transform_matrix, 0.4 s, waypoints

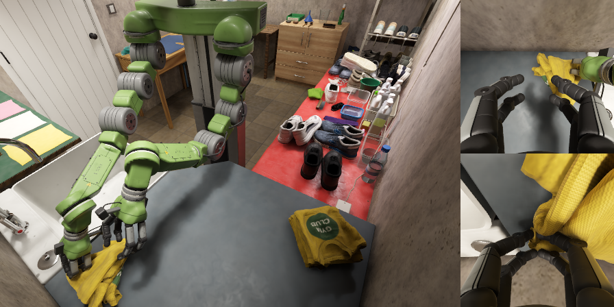R 788 -60 880, 45 -14 -88, 25 97 -3, 3, tips 18 -12 143, 18 7 141, -18 8 142, -18 -7 142. L 697 133 1042, 61 -9 -79, -15 -99 0, 43, tips 18 30 147, 18 -30 147, -18 -30 147, -18 30 147. Base. Camera 791 536 1621, -64 -34 -69, -43 90 -5
right matrix: -0.859 0.253 0.446 0.788 0.209 0.967 -0.145 -0.060 -0.468 -0.031 -0.883 0.880; gripper: 0.003; thumb: 0.018 -0.012 0.143; index: 0.018 0.007 0.141; middle: -0.018 0.008 0.142; ring: -0.018 -0.007 0.142
left matrix: 0.776 -0.153 0.612 0.697 -0.121 -0.988 -0.093 0.133 0.619 -0.001 -0.785 1.042; gripper: 0.043; thumb: 0.018 0.030 0.147; index: 0.018 -0.030 0.147; middle: -0.018 -0.030 0.147; ring: -0.018 0.030 0.147
base: 0.000 0.000 0.000

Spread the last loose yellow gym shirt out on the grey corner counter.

right matrix: -0.857 0.260 0.445 0.788 0.209 0.964 -0.162 -0.061 -0.472 -0.046 -0.881 0.877; gripper: 0.009; thumb: 0.018 -0.013 0.146; index: 0.018 0.011 0.145; middle: -0.018 0.010 0.145; ring: -0.018 -0.010 0.145
left matrix: 0.784 -0.152 0.602 0.697 -0.119 -0.988 -0.094 0.133 0.609 0.002 -0.793 1.041; gripper: 0.044; thumb: 0.018 0.029 0.147; ring: -0.018 0.029 0.147
